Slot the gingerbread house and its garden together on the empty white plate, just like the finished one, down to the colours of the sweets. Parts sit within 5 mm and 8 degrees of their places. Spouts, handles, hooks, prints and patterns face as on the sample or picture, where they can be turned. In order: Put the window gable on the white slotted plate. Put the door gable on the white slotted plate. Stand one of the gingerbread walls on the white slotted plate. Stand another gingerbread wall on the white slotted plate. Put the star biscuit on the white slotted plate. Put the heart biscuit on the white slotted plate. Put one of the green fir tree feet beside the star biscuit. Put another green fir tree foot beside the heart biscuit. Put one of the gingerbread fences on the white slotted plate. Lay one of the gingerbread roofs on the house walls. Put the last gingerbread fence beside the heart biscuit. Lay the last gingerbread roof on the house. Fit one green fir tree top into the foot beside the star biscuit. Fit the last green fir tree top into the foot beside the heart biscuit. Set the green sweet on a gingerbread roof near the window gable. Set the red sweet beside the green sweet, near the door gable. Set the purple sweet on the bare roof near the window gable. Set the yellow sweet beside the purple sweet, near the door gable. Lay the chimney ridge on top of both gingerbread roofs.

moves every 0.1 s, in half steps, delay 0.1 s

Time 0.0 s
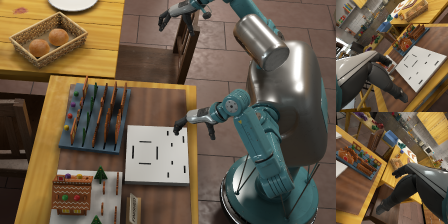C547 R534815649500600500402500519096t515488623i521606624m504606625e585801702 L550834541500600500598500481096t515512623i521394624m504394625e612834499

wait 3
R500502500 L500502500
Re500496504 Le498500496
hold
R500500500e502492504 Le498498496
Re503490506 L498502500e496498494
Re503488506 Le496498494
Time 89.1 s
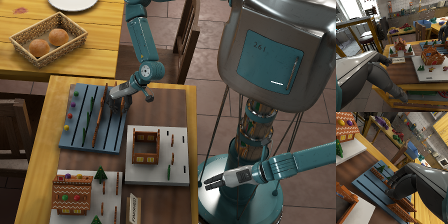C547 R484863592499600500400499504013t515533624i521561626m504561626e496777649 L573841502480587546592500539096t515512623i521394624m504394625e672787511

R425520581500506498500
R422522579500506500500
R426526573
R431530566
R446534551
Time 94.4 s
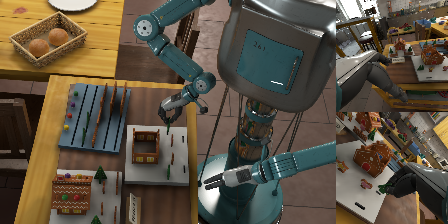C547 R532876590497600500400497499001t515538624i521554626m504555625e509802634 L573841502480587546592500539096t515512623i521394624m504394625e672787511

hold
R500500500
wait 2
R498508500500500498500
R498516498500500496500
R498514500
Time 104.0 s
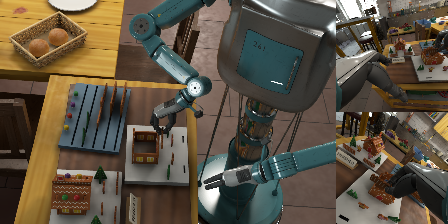C547 R527858561497599487400497501002t515538624i521554625m504555625e506795619 L573841502480587546592500539096t515512623i521394624m504394625e672787511

R580560475e562548455
R565568480e559542467
R547568486
R525558492
R512544497
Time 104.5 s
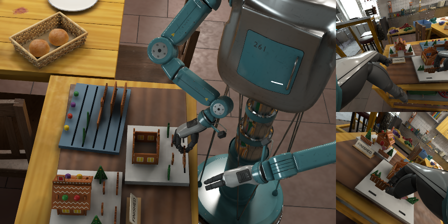C547 R546875555497599487400497499002t515538624i521554625m504555625e522807608 L573841502480587546592500539096t515512623i521394624m504394625e672787511

R504522500
Rt500509497m501497499
R498500500
hold
hold
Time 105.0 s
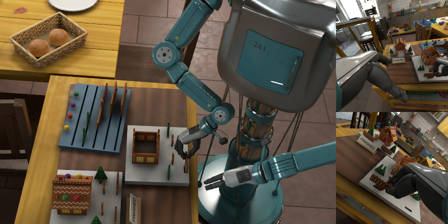C547 R548881555498599487400497499002t515538624i521554625m504555625e525809608 L573841502480587546592500539096t515512623i521394624m504394625e672787512

hold
R498508498498500498500
R496514498496502494500
R498514500
R500510500
R500510500
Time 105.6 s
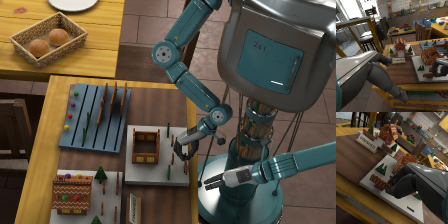C547 R547883554500599485400500500002t515538624i521554625m505555625e525810609 L573841502480587546592500539096t515512623i521394624m504394625e672787512

R500512500
hold
hold
hold
hold
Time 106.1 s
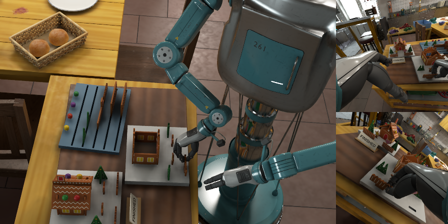C547 R547885554500599485400500500002t515538624i521554625m505555625e526810609 L573841502480587546592500539096t515512623i521394624m504394625e672787512

hold
R502506500502502500500
R502510498504502500500
R502514498504502500500
R500512500
